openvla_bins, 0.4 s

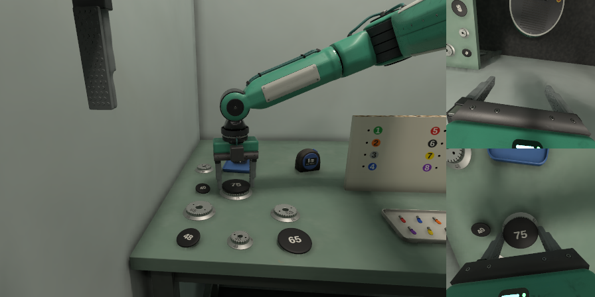R 33 91 756, 3 95 32, 100 -5 6, 74. L -107 -25 173, 2 95 31, -16 31 -94, 110. Camera 352, -2 -95 -31

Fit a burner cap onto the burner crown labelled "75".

128 133 130 128 128 128 154 128 128 128 128 128 128 255
